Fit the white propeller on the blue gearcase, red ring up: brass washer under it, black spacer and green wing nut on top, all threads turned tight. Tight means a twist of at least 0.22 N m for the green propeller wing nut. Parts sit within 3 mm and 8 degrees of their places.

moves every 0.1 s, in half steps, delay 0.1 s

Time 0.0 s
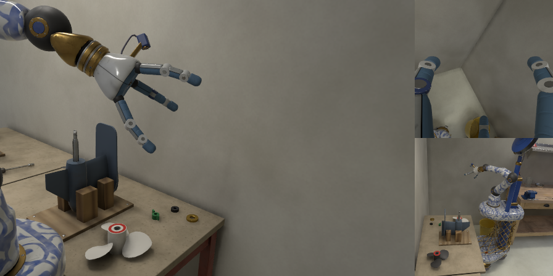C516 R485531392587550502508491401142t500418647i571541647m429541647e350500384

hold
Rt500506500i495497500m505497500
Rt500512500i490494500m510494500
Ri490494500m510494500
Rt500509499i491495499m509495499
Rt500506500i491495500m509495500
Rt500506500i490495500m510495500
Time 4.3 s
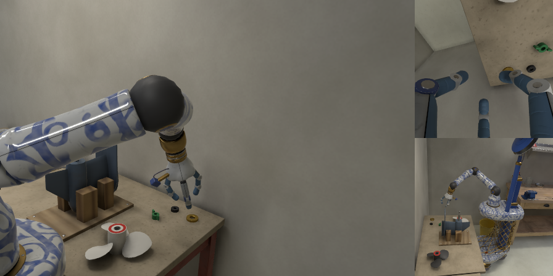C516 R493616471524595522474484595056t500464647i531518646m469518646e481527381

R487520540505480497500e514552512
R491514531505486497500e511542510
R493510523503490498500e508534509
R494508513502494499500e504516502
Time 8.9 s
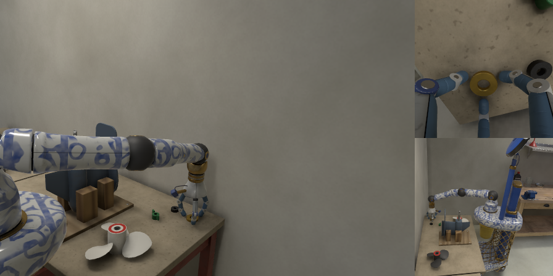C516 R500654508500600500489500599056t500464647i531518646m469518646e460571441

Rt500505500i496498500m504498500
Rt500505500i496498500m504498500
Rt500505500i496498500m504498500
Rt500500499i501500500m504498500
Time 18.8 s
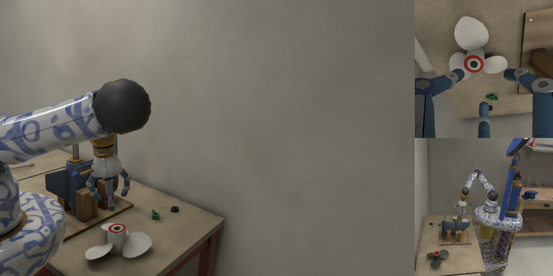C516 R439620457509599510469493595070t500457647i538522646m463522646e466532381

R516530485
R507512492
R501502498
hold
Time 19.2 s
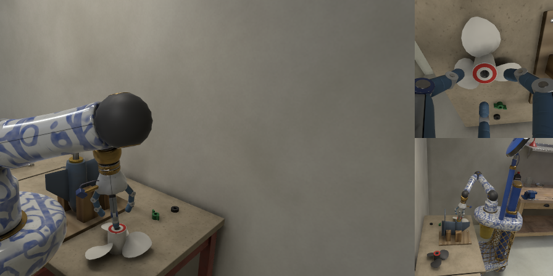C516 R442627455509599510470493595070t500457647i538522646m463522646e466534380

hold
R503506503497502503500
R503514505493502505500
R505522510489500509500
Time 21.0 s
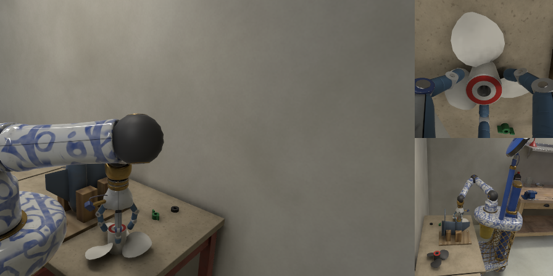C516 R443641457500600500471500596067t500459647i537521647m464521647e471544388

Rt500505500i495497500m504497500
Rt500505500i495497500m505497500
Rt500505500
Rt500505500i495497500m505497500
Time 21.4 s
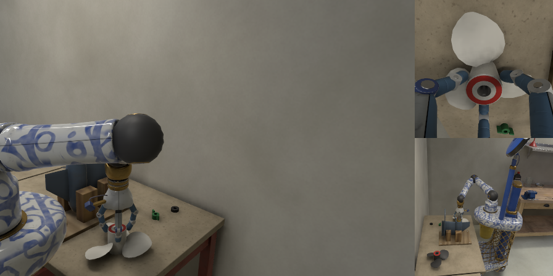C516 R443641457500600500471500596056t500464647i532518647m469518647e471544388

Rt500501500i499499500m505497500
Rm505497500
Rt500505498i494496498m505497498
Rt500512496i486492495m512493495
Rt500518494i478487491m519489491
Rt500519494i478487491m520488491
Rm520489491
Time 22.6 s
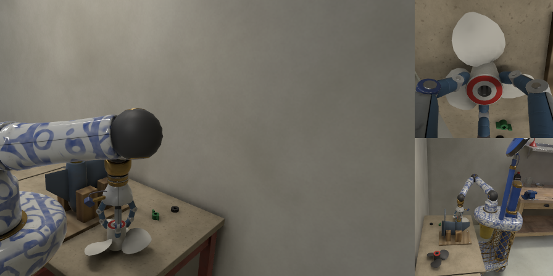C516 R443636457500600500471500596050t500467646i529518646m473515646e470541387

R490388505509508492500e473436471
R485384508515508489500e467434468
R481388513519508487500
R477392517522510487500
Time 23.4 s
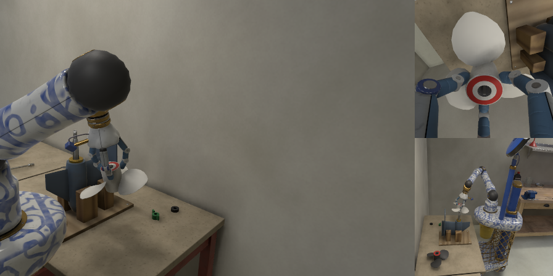C516 R435588464517596523483480597050t500467646i530518646m473515646e455514376

R454402540508510507500
R450406544505508510500i479485491e486468543
R446412549504508511500
R443420556495510514500
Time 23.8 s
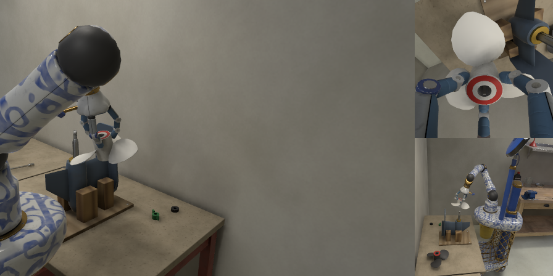C516 R426570471515595526490475596050t500467646i530518646m473515646e452508381

R436428561485510517500
R429444568478508516500e458460615
R425462570474508514500e451470625
R425484570475508510500e447482624
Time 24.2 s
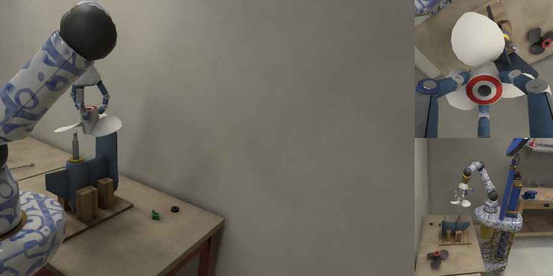C516 R412555484505599515500485599050t500467646i530517647m474515646e444498402

R433506561482506505500
R452514543490504502500
R473514524497502500500
R489508509
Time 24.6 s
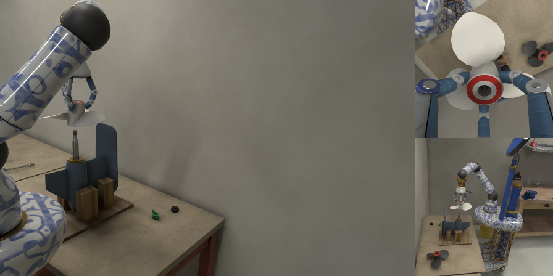C516 R398555497501600500505500600050t500467646i530517647m474515646e434496425

hold
hold
hold
R498508499500502500500
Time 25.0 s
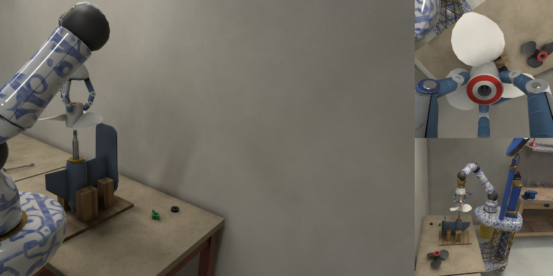C516 R396557498501600500505500600050t500467646i530517647m474515646e434497426

R498520499500504500500
R498526499
R501528498
R501530498e512512505
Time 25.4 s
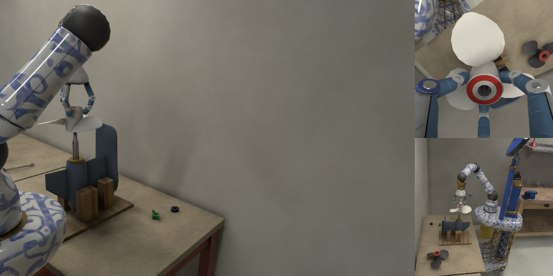C516 R396561498501600500507500600050t500467646i530517647m474515646e434497426

R500532500
R500536500
R498540499
R498544499
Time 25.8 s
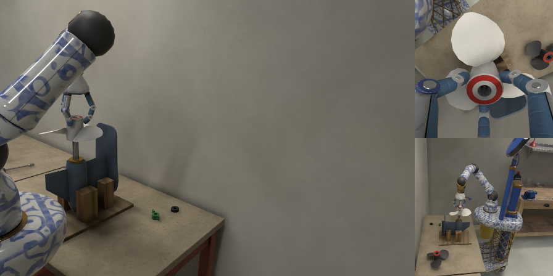C516 R396569498501600500507500600050t500467646i530517647m474515646e436499428

R500546500
R500540500e512514511
R498534499
R498526499
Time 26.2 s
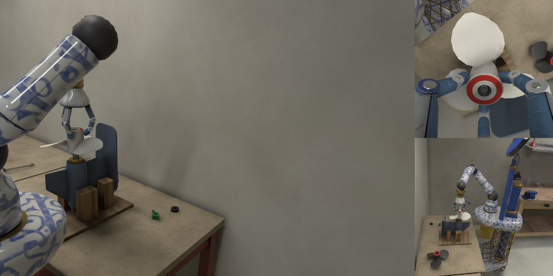C516 R397580498501600500507500600050t500467646i530517647m473515646e438502431

R497520500
R497514500
R497512500
R497506500
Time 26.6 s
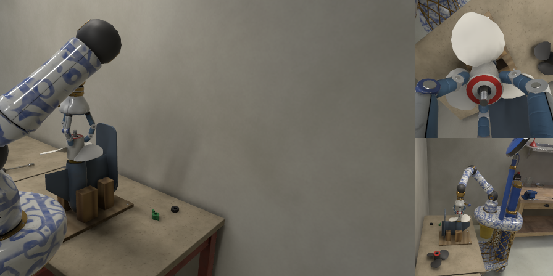C516 R397585498501600500507500600049t500467646i530517647m473515646e439503432

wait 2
R497502500t500509498i489492497m510495497
Rt500501500i499500500m501500500
Rt500499500i501500500m499500500
Rt500498500i502501500m499501500
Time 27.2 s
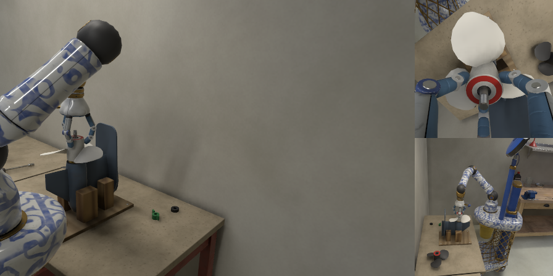C516 R396586498500600500507500600052t500466647i530518647m472515646e439504432

Rt500498500i502500500m499501500
Rt500498500i503501500m499501500
R500492500t500495500i504502500m495504500
R501482498m494505500
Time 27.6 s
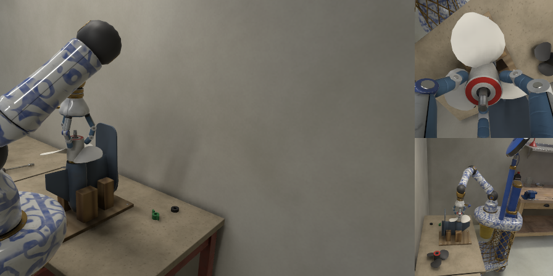C516 R396586498501600500507500600056t500463647i532518647m470517647e439504432

R501460498t500497500m495504500
R503438500m498501500e496486483
R517420505504500498500e500484473
R537414509508500499500e502482462
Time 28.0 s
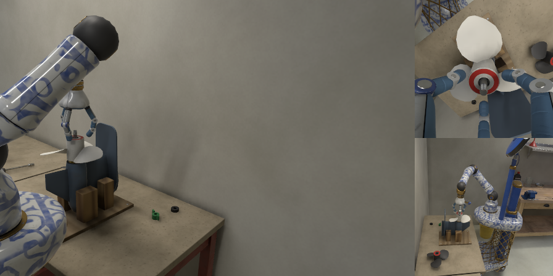C516 R396578498501600500507500600065t500459647i535520647m464521647e438501429

R560422513518500497500e508482446
R579436516528500493500e516488434
R592460520531500490500
R599484523532500488500
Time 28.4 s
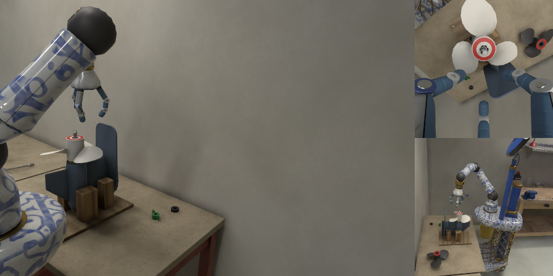C516 R409561501503599514507486599065t500459647i535520647m465520647e440498418

R599510523525500487500
R598528522516502488500e530520478
R594544524508502491500
R591556524502502491500
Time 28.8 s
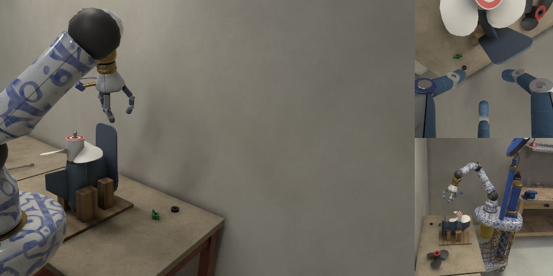C516 R433563507512594532505468594065t500459647i535520647m465520647e447502409

R585564521501502493500
R581570520501502493500e531540516
R575576518500500494500
R572582518500500494500
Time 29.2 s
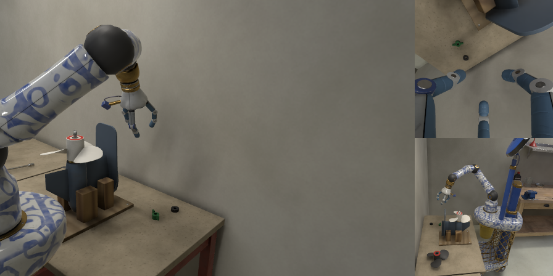C516 R451577512516593532504467594065t500459647i535520647m465520647e454510413

R566584518500502494500
R562586517500502494500e526548522
R558588516e527554521
R558594513500500494500e524554524
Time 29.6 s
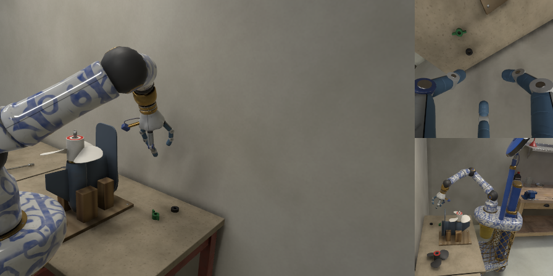C516 R464593516519593531504467594065t500459647i535520647m465520647e458518417

R550596512e521556524
R545598513501502496500e519558524
R539602510e516560524
R532602506500500497500e513560525
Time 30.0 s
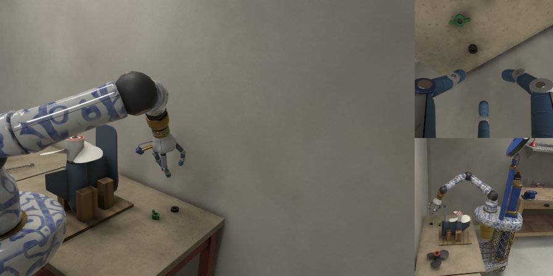C516 R476613519522592531503467594065t500459647i535520647m465520647e463530422

R522596506e510556522
R510588504e506548521
R500564500e504536514
R496540499
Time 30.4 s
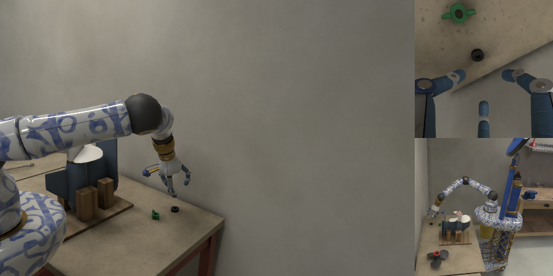C516 R481634520522592531503468595065t500459647i535520647m465520647e465542426

R497518500
R500506500
hold
R498500499
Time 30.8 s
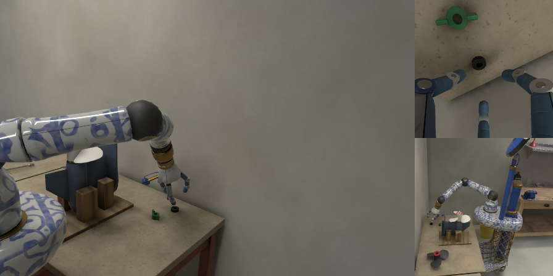C516 R481639520523592531503467594065t500459647i535520647m465520647e465546427

Rt500503500i498499500m503499500
R500502500496500502500t500509500i493496500m507496500
R503506503492500506500t500502500i498499500m502499500
R503512505485500511500t500507499i490494498m509495498
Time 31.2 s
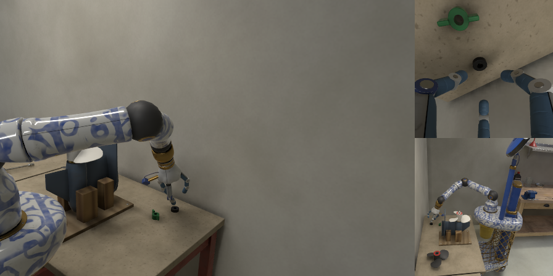C516 R481640520522593529503469595057t500464647i532518647m468518647e465546428

R503516505480502514500t500503500i497498500m503498500
R506520505474502517500t500505500i496498500m504498500
R508524507472500520500t500501500i500500501m500500501
R505526507476500519500t500507498i491495497m509495497
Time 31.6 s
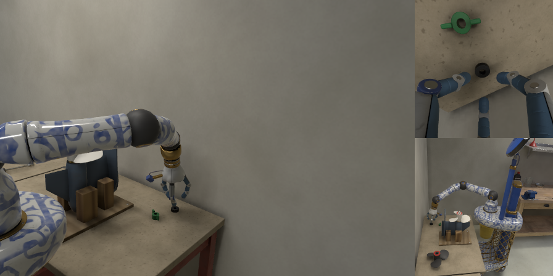C516 R482645521508599510507489599047t500469647i527516646m472516646e461556439

R502526504481500515500t500502500i499499500m501499500
R502526501488500508500t500504499i495497498m505497498
R502528501493500502500t500508498i490494497m510494497
R502526501t500499501i502501501m498501501
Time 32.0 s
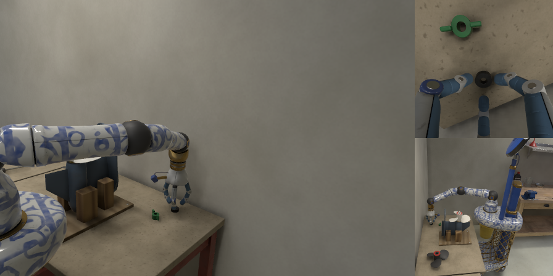C516 R482651521500600500507500600034t500474645i521512645m478512645e455565448

R502522501
R503512500
R500504500
hold
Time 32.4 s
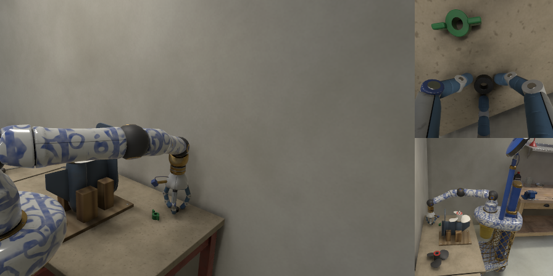C516 R482654521500600500507500600042t500471647i525514646m475514646e454567449

hold
R500500500t500503500i498499500m502499500
R500502500500498500500t500506500i496498500m504498500
hold
Rt500506500i496498500m504498500
Rt500506500i496498500m504498500
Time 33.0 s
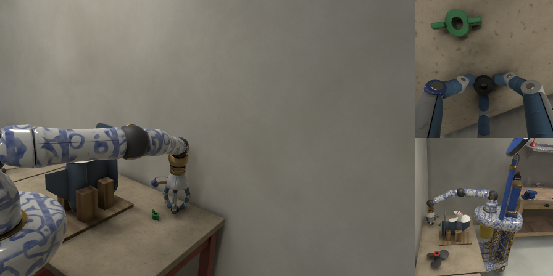C516 R482654521500600500506500600035t500476647i522513646m477513646e454567449

Rt500505500i496498500m504498500
Rt500506500i496497500m504498500
Rt500503499i498498499m502499499
Rt500506497i493496497m506496497
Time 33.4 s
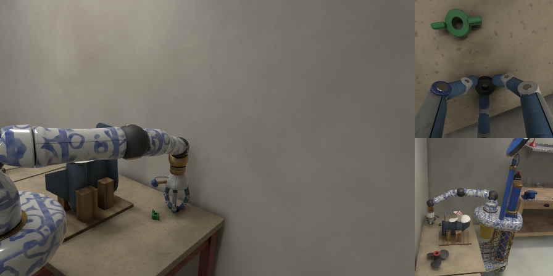C516 R482654521500600500506500600028t500481648i520512647m480512647e454567449

Rt500508496i490494495m510494495
R500498500t500508496
R500490500m509494496
R498478499
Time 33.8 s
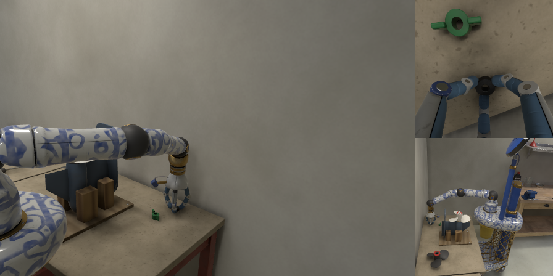C516 R482654521500600500506500600026t500481647i519512646m481512646e454566449

R498458499t500507497
R498436499504498498500e521462473
R491418492512494492500e538434445
R479404484519492485500e540404424
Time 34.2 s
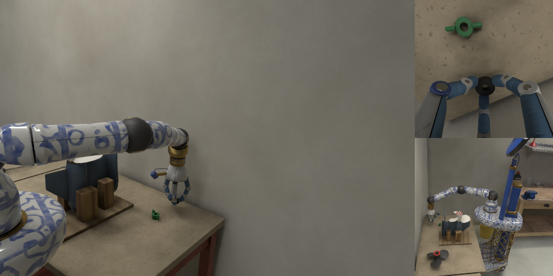C516 R482643521502600502505498600026t500481647i519512646m481511646e456561446

R472404478524490481500
R466410475527490481500
R458410471524490481500e505404422
R451410471522488484500e493412430
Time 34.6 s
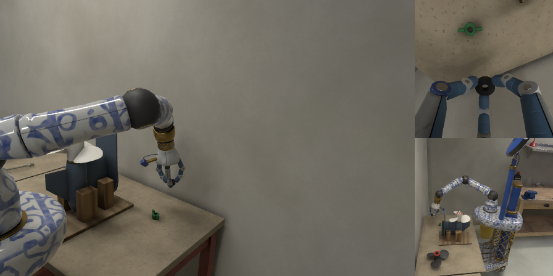C516 R476622517516596521496479598026t500481647i519512646m481511646e463539429

R449412471514488491500e485424441
R444412470504488495500e480434453
R440416471498488499500e478444465
R437416471496486502500e477446466
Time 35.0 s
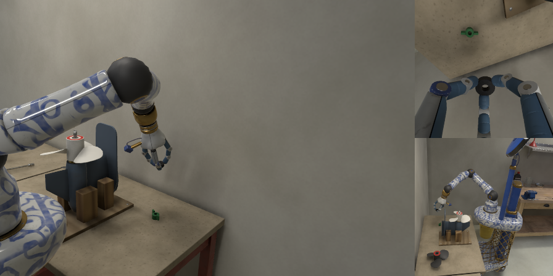C516 R464603510521593531486472595026t500481647i519512646m481511646e460521415

R434418472496486502500e475452468
R430420470496486502500e472456468
R426426472496486502500e473460471
R422428474497486503500e474464475
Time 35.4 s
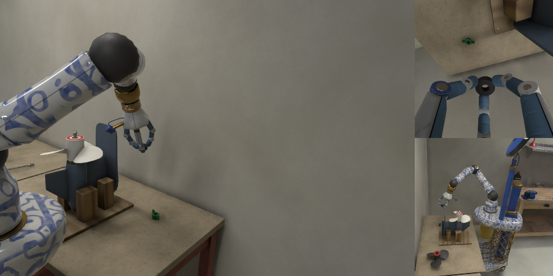C516 R449586503518593531476474593026t500481647i519512646m481511646e454510408

R416432477496486505500e476468482
R412440479492486506500e478476494
R407448482485488511500e480484517
R404456488477488514500e481488542
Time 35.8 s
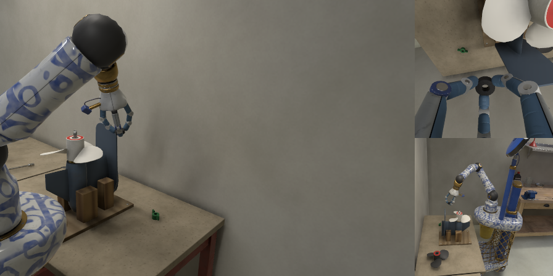C516 R430572498513595528467477592026t500481647i519512646m481511646e448502404

R398468495468488515500e477492568
R395482501467488513500e474498584
R400496508472490510500e471502584
R414508510481492507500e472504574
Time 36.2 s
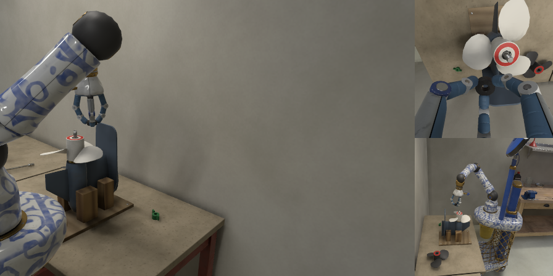C516 R406567497502600506460496592026t500481647i519512646m481511646e441500421

R437512508489494504500e478506552
R462510507496496502500i491493495m509496496
R483504504499498502500
hold
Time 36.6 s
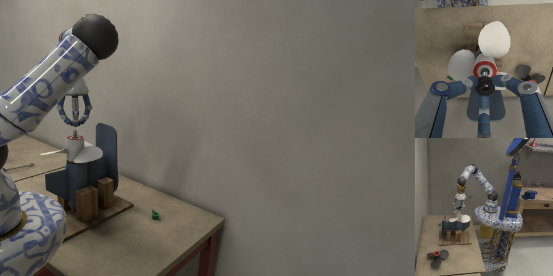C516 R396569498501600500457500591026t500481647i519511646m481512646e438501428

R500500500
hold
hold
R501510498i490495496m508495496
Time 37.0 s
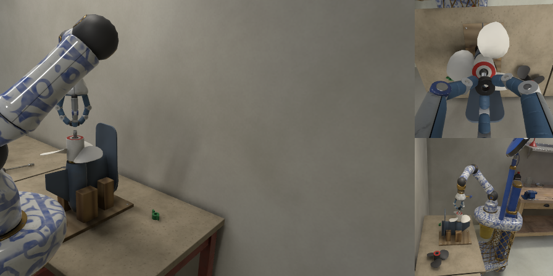C516 R396569498500600500457500590026t500481647i519511646m481512646e438501429

R504520495
R504524495
R501524498
R500524500
